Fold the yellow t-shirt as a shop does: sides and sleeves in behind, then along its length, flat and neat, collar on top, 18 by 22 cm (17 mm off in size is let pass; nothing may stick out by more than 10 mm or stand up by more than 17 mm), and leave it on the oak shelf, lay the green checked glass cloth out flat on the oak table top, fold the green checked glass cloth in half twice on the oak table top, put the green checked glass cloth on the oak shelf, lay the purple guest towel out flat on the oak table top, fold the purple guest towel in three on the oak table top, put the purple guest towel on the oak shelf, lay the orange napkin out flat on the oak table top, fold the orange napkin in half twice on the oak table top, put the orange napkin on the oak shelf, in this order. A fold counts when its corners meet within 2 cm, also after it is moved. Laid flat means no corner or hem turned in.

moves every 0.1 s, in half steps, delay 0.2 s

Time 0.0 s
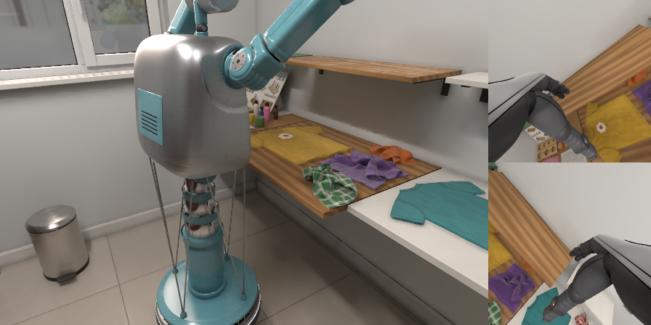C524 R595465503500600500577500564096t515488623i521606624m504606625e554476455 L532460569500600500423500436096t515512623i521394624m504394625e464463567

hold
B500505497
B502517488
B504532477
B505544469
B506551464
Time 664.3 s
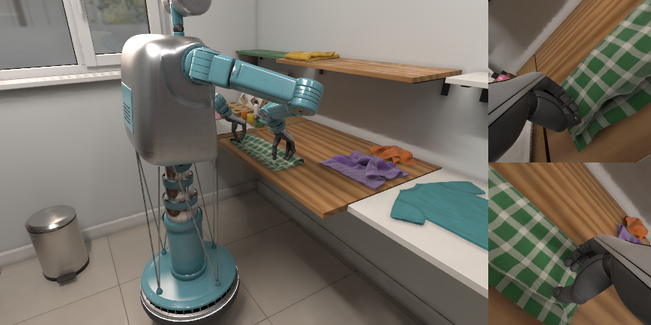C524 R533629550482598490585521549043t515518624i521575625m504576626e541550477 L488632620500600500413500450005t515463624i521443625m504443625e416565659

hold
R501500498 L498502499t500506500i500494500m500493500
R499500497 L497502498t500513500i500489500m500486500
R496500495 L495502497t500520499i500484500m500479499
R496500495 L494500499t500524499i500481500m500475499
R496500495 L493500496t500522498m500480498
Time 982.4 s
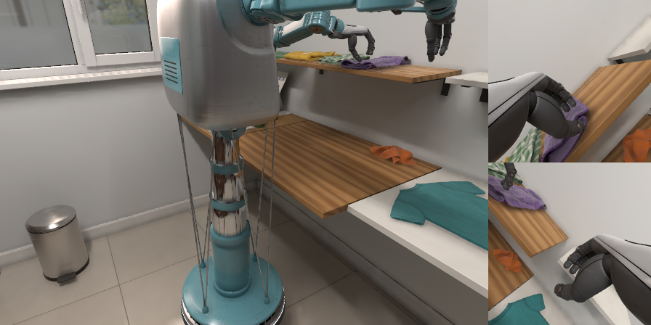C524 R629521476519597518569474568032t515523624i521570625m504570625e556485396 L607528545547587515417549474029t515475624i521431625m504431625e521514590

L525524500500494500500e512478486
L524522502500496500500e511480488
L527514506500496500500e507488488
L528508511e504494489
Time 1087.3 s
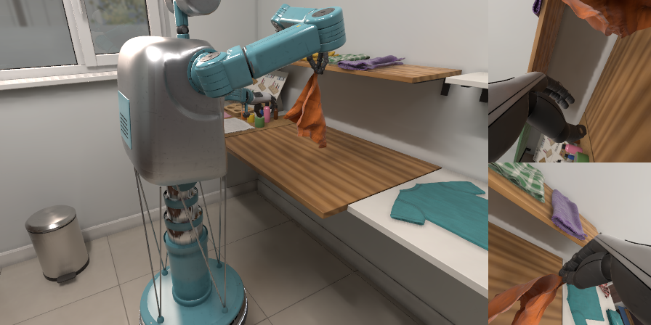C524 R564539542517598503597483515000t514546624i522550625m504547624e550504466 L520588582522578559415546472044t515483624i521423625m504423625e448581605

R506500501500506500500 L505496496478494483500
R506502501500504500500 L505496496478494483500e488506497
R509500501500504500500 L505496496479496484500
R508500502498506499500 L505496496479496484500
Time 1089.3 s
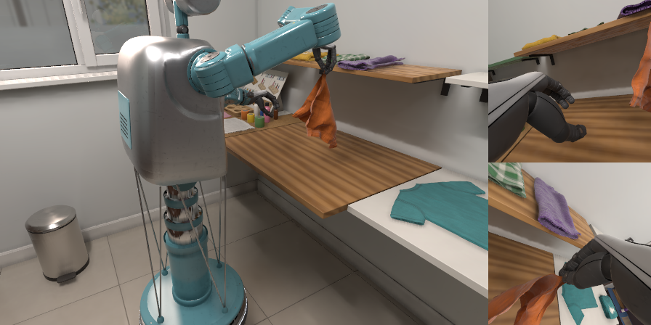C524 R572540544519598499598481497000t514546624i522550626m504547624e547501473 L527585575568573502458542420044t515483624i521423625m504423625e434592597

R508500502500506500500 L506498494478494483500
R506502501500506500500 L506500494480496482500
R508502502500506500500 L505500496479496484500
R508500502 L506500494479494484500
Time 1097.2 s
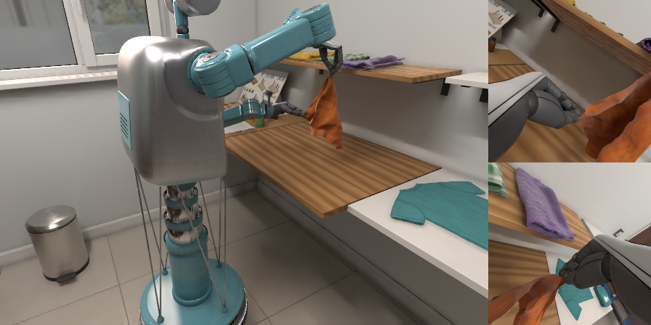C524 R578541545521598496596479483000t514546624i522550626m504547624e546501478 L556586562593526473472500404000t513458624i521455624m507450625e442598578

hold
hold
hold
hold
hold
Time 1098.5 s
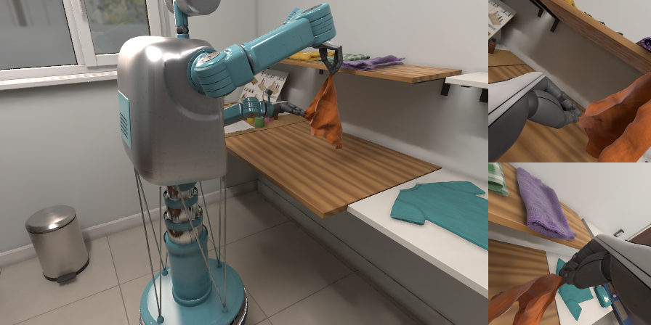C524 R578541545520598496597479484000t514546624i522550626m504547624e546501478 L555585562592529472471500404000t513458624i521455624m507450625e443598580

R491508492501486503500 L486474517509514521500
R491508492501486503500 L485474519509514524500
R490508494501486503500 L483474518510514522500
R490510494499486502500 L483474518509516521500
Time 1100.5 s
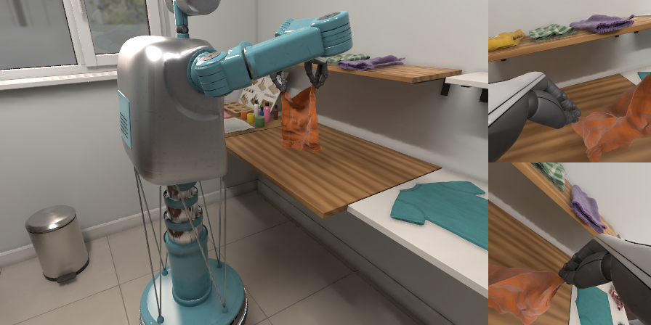C524 R562552539511599503594489533000t514546623i522549625m504547624e552507458 L536562577535585460418506443000t512458624i521456623m506450625e448564618

R478510494500484504500 L481478505523506513500
R477510496500484504500 L483480506522504510500
R481508496499486502500 L485484505520504509500
R488506497499490502500 L491488504514504508500
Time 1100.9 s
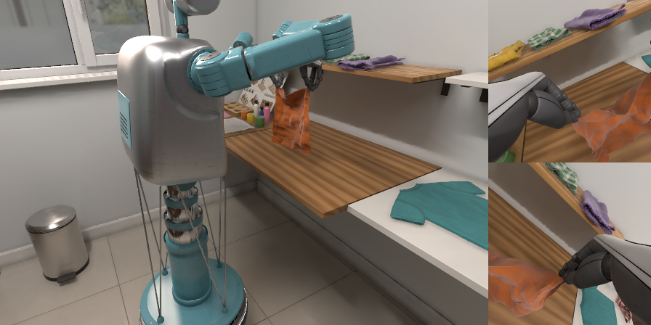C524 R557555538508600504589491544000t514546623i522549625m504547624e552508455 L532558579525593473415508448000t511458624i521456623m505450625e452556620

R494504499 L495492501509502505500
R497500501 L497496501503500502500
hold
R500500500
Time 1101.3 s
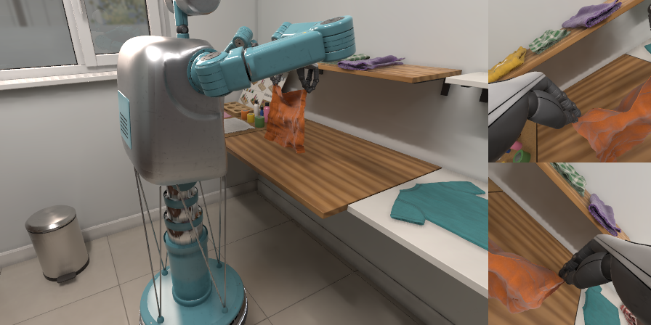C524 R554556538507600504587492549000t514546623i522549625m504547624e552509453 L530556580520596482413509451000t511458624i521456623m505450625e455552621

hold
hold
hold
hold
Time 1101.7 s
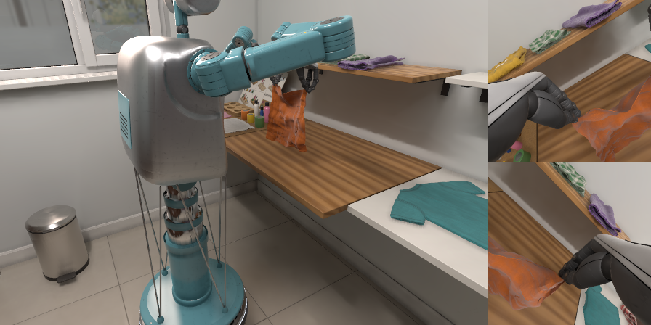C524 R554556538507600504587492549000t514546623i522549625m504547624e552509453 L530556580520596482414509451000t511458624i521456623m505450625e455552621

hold
hold
hold
hold
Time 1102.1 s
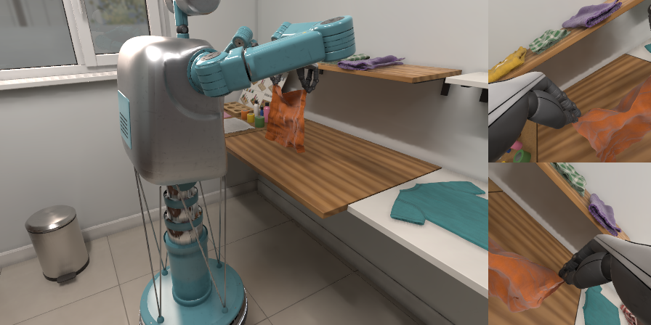C524 R554556538507600504587492549000t514546623i522549625m504547624e552509453 L530556580520596482414509451000t511458624i521456623m505450625e455552621

hold
hold
hold
hold
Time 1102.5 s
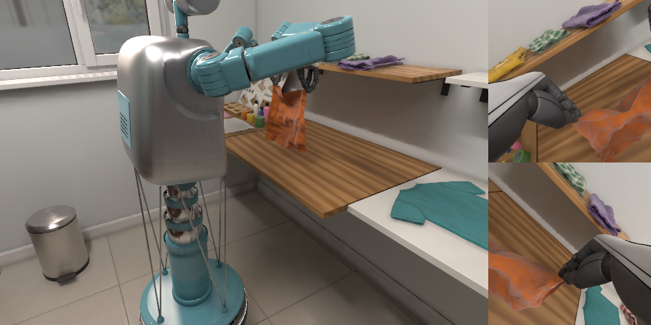C524 R554556538507600504587492549000t514546623i522549625m504547624e552509453 L530556580520596482414509451000t511458624i521456623m505450625e455552621

hold
hold
hold
hold
hold
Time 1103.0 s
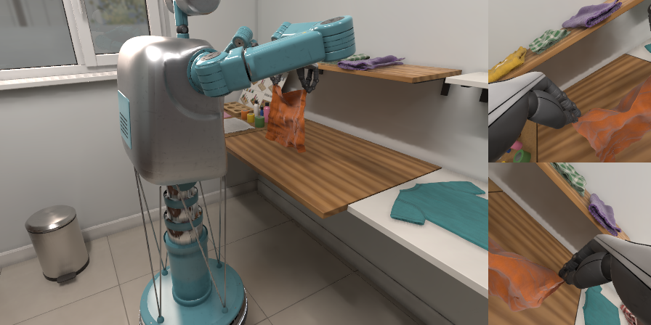C524 R554556538507600504587492549000t514546623i522549625m504547624e552509453 L530556580520596482414509451000t511458624i521456623m505450625e455552621

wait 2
L500500500502500501500
R501500498 L499500502
R503500495 L498500503505500503500
R504500493 L496500507507500504500
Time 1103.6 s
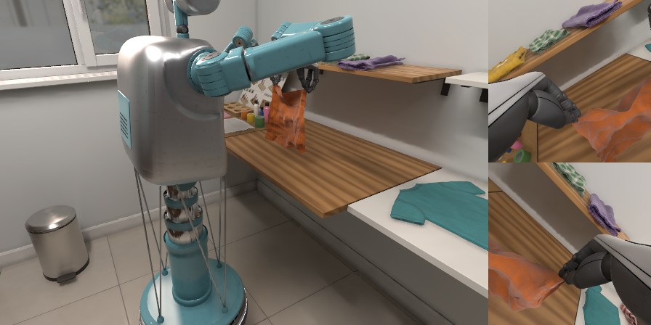C524 R554556538507600504587492549000t514546623i522549625m504547624e552509453 L530556580520596482414509451000t511458624i521456623m505450625e455552621

R505500491 L496500507509500505500
R504500493 L496500507507498504500
R503500495 L498498503505498503500
L499500502503500502500
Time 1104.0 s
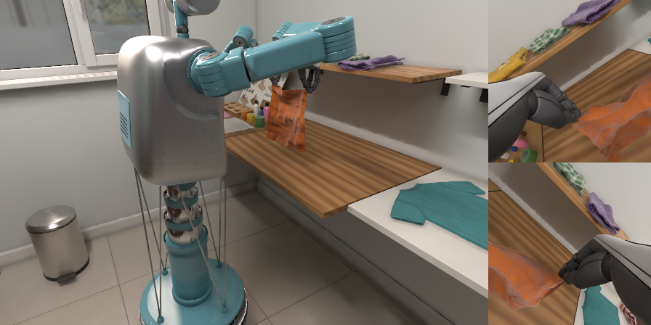C524 R555556536507600504587492549000t514546623i522549625m504547624e553509452 L529556582517598487413509451000t511458624i521456623m505450625e456550621

R501500498
hold
hold
hold
hold
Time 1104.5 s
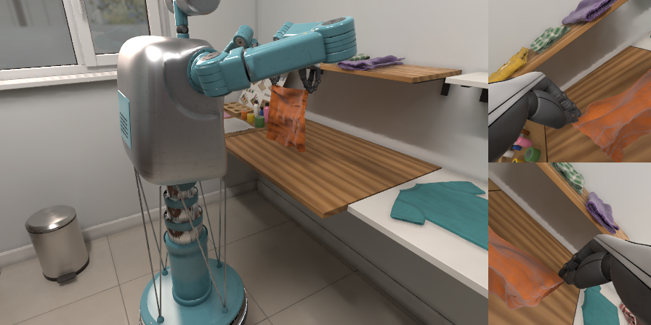C524 R555556535507600504587492549000t514546623i522549625m504547624e553510451 L528556582516598489414509451000t511458624i521456623m505450625e456550621

B491500500
B476500499
R493496496 B462500499
R491494495501498498500 B452500499
B448499499
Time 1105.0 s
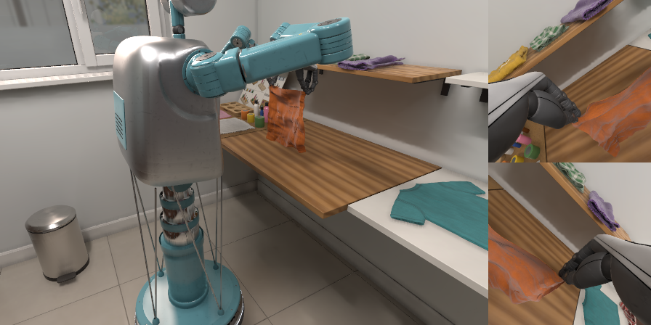C524 R550556532507600504587492549000t514546623i522549625m504547624e549510448 L523556579516598489413508451000t511458624i521456623m505450625e452550618

B451499499
B461500499
B475500499
hold
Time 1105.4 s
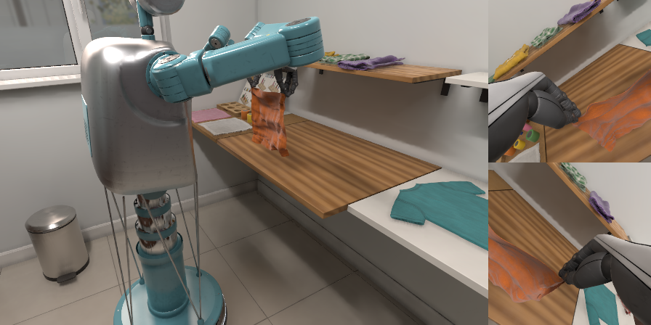C524 R531555520508600504587491549000t514546623i522549625m504547624e530510437 L504556567516598489413509451000t511458624i521456623m505450625e434550607

hold
hold
hold
hold
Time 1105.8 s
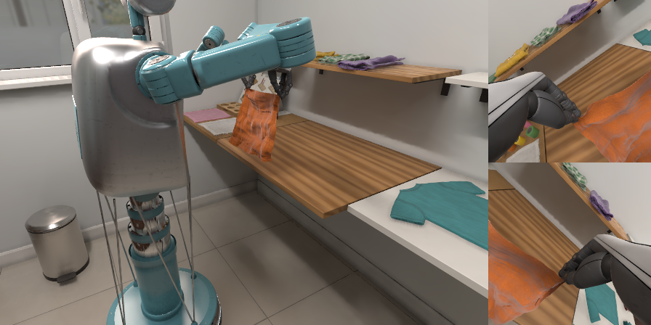C524 R528556518507600504587491549000t514546623i522549625m504547624e524510433 L501556565516598489413509451000t511458624i521456623m505450625e429550604

hold
hold
hold
hold
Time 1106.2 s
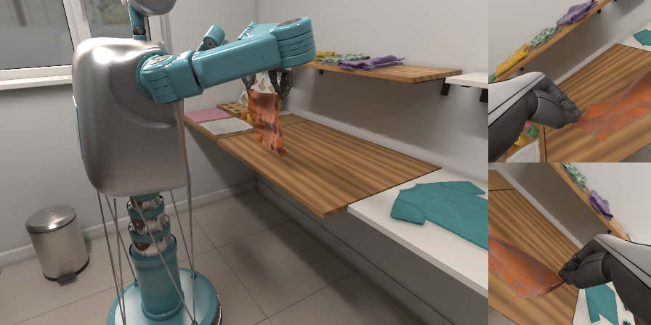C524 R528556518508600504587491549000t514546623i522549625m504547624e524510433 L501556565516598489413509451000t511458624i521456623m505450625e429550604

hold
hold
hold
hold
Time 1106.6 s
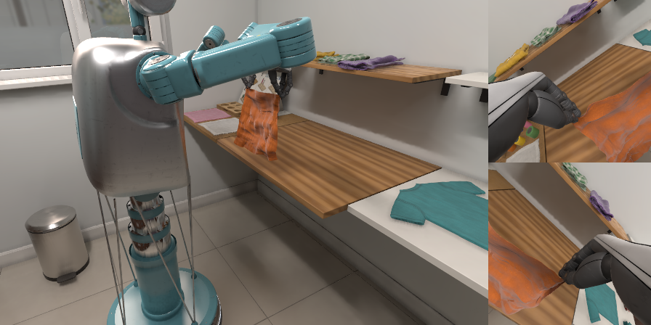C524 R528556518508600504587491549000t514546623i522549625m504547624e524510433 L501556565516598489413509451000t511458624i521456623m505450625e429550604

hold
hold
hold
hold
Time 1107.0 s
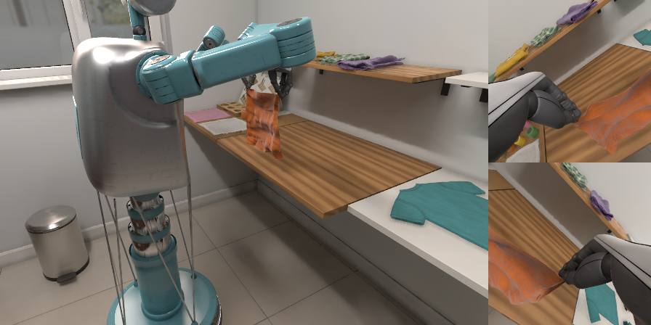C524 R528556518508600504587491549000t514546623i522549625m504547624e524510433 L501556565516598489413509451000t511458624i521456623m505450625e429550604

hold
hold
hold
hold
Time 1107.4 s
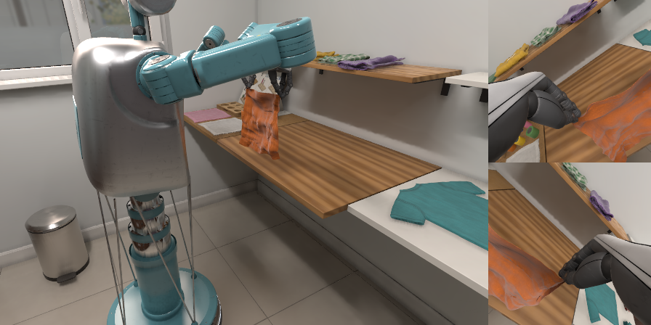C524 R528556518508600504587491549000t514546623i522549625m504547624e524510433 L501556565516598489413509451000t511458624i521456623m505450625e429550604

R497502498 L497502498
R490506494499500502500 L490506494501500503500e494490506
R477514487498500503500 L476512489502500505500e489480512
R466520483497500505500 L465518485502500508500e487476515
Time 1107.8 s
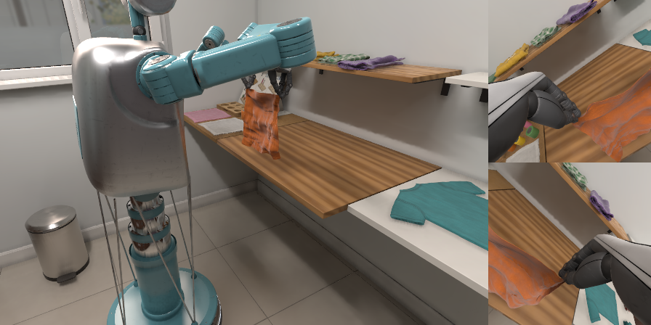C524 R527556518507600504587491549000t514546623i522549625m504547624e524510433 L500556565516598489413508451000t511458624i521456623m505450625e429550604

R459526479496500507500 L456526480501498510500e487474515
R456530477495498509500 L455530479502498513500e487468515
R462538478495498509500 L461538480500500512500e483470513
R470548483496500507500 L469546485500500509500e483488509
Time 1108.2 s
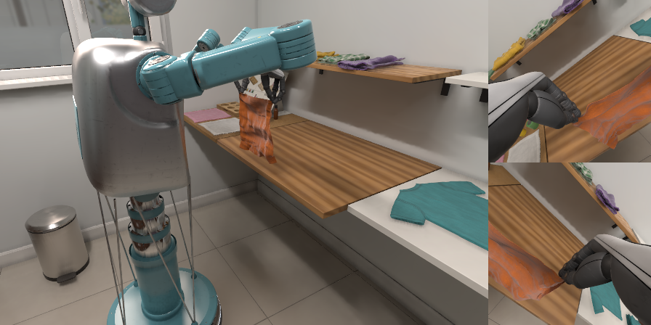C524 R520561514503600502587496549000t514546623i522549625m504547624e524511433 L492561561510599490413504450000t511458624i521456623m505450625e426545607

R480556491497500505500 L478556490499500506500
R487562495497500505500 L487562495499500506500
R490564494497500505500 L491564495497500505500
R491566495 L493564496498500503500
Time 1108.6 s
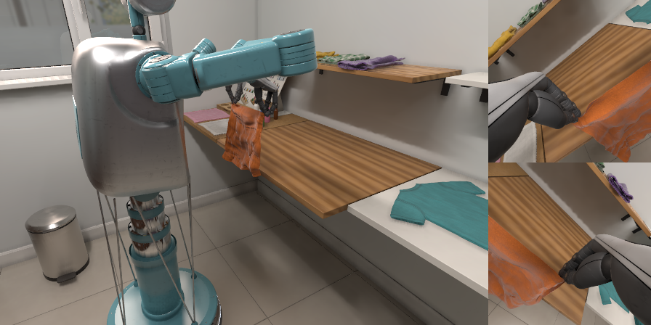C524 R514571511499600499587502550000t513547623i522549625m504548625e525515433 L486571559504599490413499450000t511458624i521456623m505450625e423543609

R493566496499500502500 L493566496498500503500
R495566497499500502500e502532508 L495566497
R499564497499500502500 L497566498499500502500
R500564500499500502500 L498566499
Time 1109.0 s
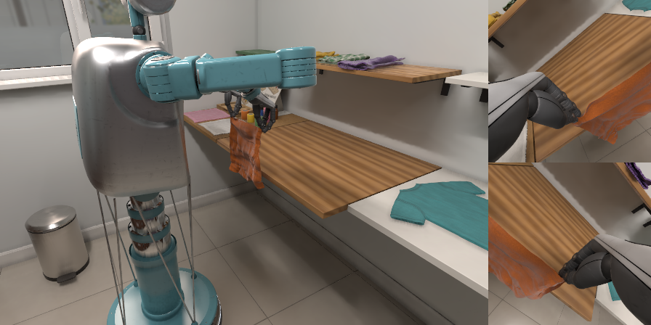C524 R512586510496600498587504550000t513547623i522549625m504548625e527523434 L484586557501599488413495450000t511458624i521456623m505450625e419551608

R500566500 L500566500
R502566501 L502566501
R503566502e498536508 L503566502
R505564503501500498500e497534510 L507564504501500498500
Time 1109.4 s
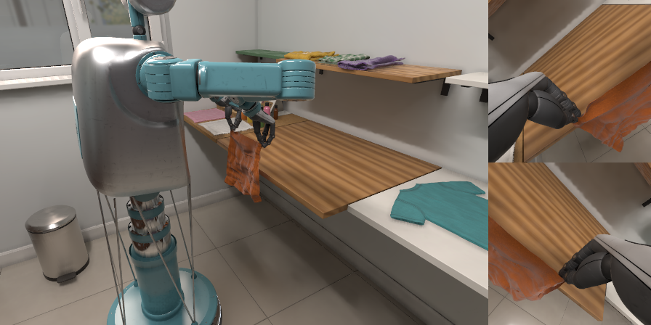C524 R512600510495600497587506550000t513547623i522549625m504548625e527531436 L484600557500599488413495450000t511458624i521456623m505450625e416558607

R512562507502500497500e497534510 L512560507502500497500
R519560511503500495500e497534510 L519558511502500497500
R528554516503500495500e495530509 L528554516503500495500
R533546519504500493500e495526509 L532548521504500493500
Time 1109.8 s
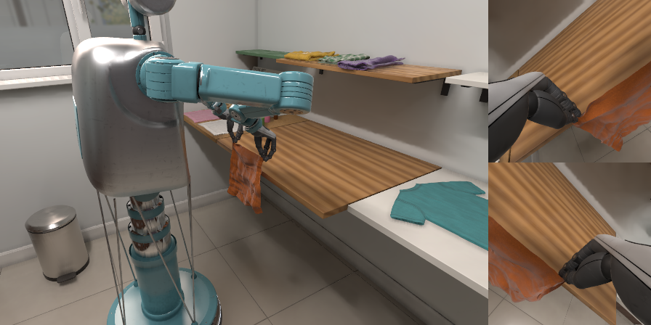C524 R514613511497600498587504550000t513547623i522549625m504548625e526539438 L486613559502599489413496450000t511458624i521456623m505450625e413564605

R540538523504500493500e496520511 L539538524504500493500
R545530526504500493500e498514512 L545528526504500493500
R548520525503500495500 L545520526504500493500
R542514524503500495500 L542514524503500495500
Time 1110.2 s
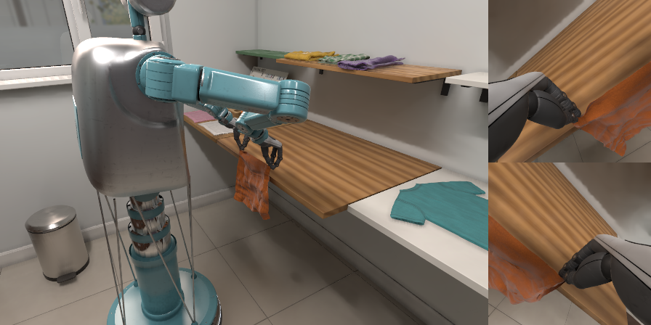C524 R521623515501600500587499550000t513547623i522549625m504548625e525545440 L494623563506599492413501450000t511458624i521456623m505450625e413567603

R528506516 L530508517502500497500
R516504509504500498500 L516504509
R507502504 L507500504
hold
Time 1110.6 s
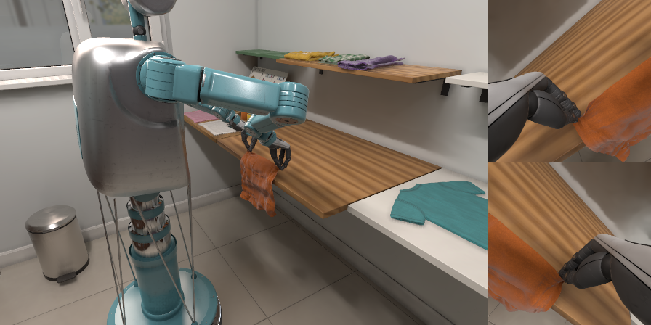C524 R529626520504600502587496550000t513547623i522549625m504548625e525546443 L502626567509599493413504450000t511458624i521456623m505450625e417568601

L500500500
hold
hold
hold
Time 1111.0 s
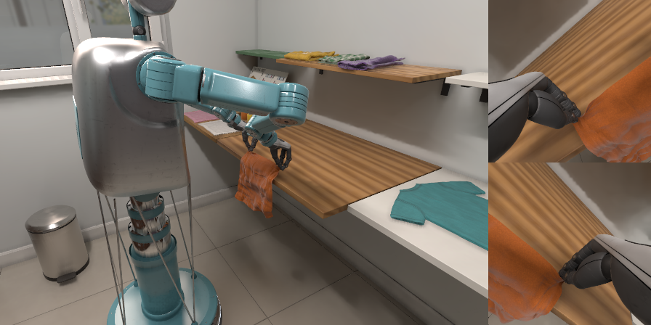C524 R530626520505600503587495550000t513547623i522549625m504548625e524547443 L502626568509599494413505450000t511458624i521456623m505450625e417568601

hold
hold
hold
hold
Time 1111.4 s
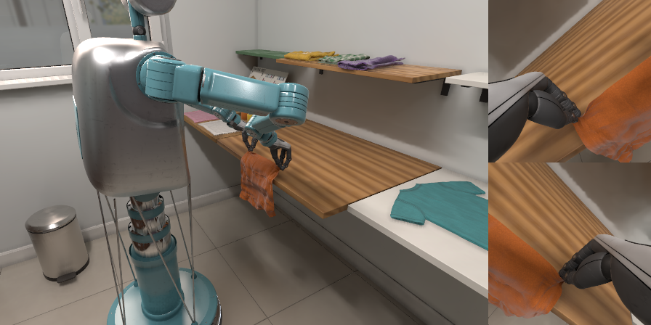C524 R530626520505600503587495550000t513547623i522549625m504548625e524547443 L502626568509599493413505450000t511458624i521456623m505450625e417568601

hold
hold
hold
hold
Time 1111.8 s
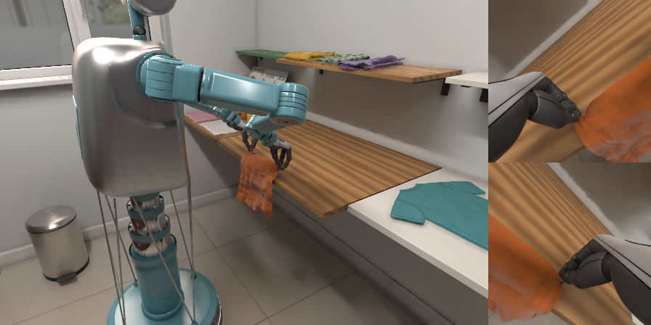C524 R530626520505600503587495550000t513547623i522549625m504548625e524547443 L502626568509599493413505450000t511458624i521456623m505450625e417568601

hold
hold
hold
hold
